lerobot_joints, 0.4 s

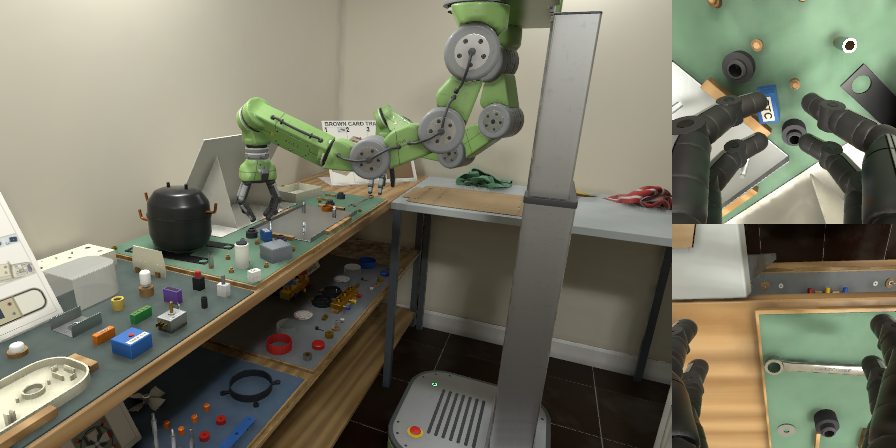R joints 20 -16 55 74 118 150 9, 442 -326 882, 0 0 -100, 0 100 0, 126, tips 18 -74 147, 18 74 147, -18 74 147, -18 -74 147. L joints 11 16 37 59 121 147 -26, 572 287 910, -1 -1 -100, 72 70 -1, 25, tips 18 20 147, 18 -21 147, -18 -21 147, -18 21 146. Torso joints 729. Base. Camera -93 1272 1248, 39 -87 -29, -91 -42 2
{"right_j1.pos": 19.7, "right_j2.pos": -15.9, "right_j3.pos": 55.1, "right_j4.pos": 74.3, "right_j5.pos": 118.4, "right_j6.pos": 149.9, "right_j7.pos": 8.6, "right_grip.pos": 100, "right_thumb_x.pos": 18.4, "right_thumb_y.pos": -73.8, "right_thumb_z.pos": 146.7, "right_index_x.pos": 18.4, "right_index_y.pos": 73.7, "right_index_z.pos": 146.7, "right_middle_x.pos": -18.4, "right_middle_y.pos": 73.7, "right_middle_z.pos": 146.7, "right_ring_x.pos": -18.4, "right_ring_y.pos": -73.6, "right_ring_z.pos": 146.7, "left_j1.pos": 10.7, "left_j2.pos": 16.2, "left_j3.pos": 37.0, "left_j4.pos": 58.9, "left_j5.pos": 121.0, "left_j6.pos": 147.5, "left_j7.pos": -25.8, "left_grip.pos": 20, "left_thumb_x.pos": 18.4, "left_thumb_y.pos": 20.4, "left_thumb_z.pos": 146.8, "left_index_x.pos": 18.4, "left_index_y.pos": -20.6, "left_index_z.pos": 146.7, "left_middle_x.pos": -18.4, "left_middle_y.pos": -20.8, "left_middle_z.pos": 146.7, "left_ring_x.pos": -18.4, "left_ring_y.pos": 20.5, "left_ring_z.pos": 146.5, "t1.pos": 728.5, "forward.pos": 0.0, "left.pos": 0.0, "turn_left.pos": 0.0}

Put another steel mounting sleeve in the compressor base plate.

{"right_j1.pos": 19.7, "right_j2.pos": -15.9, "right_j3.pos": 55.1, "right_j4.pos": 74.3, "right_j5.pos": 118.4, "right_j6.pos": 149.9, "right_j7.pos": 8.6, "right_grip.pos": 100, "right_thumb_x.pos": 18.4, "right_thumb_y.pos": -73.8, "right_thumb_z.pos": 146.7, "right_index_x.pos": 18.4, "right_index_y.pos": 73.6, "right_index_z.pos": 146.7, "right_middle_x.pos": -18.4, "right_middle_y.pos": 73.6, "right_middle_z.pos": 146.7, "right_ring_x.pos": -18.4, "right_ring_y.pos": -73.6, "right_ring_z.pos": 146.7, "left_j1.pos": 17.0, "left_j2.pos": 19.1, "left_j3.pos": 37.1, "left_j4.pos": 52.1, "left_j5.pos": 126.9, "left_j6.pos": 138.9, "left_j7.pos": -54.3, "left_grip.pos": 20, "left_thumb_x.pos": 18.4, "left_thumb_y.pos": 19.6, "left_thumb_z.pos": 146.8, "left_index_x.pos": 18.4, "left_index_y.pos": -20.7, "left_index_z.pos": 146.7, "left_middle_x.pos": -18.4, "left_middle_y.pos": -20.9, "left_middle_z.pos": 146.7, "left_ring_x.pos": -18.4, "left_ring_y.pos": 20.1, "left_ring_z.pos": 146.4, "t1.pos": 728.5, "forward.pos": 0.0, "left.pos": -0.1, "turn_left.pos": 0.0}
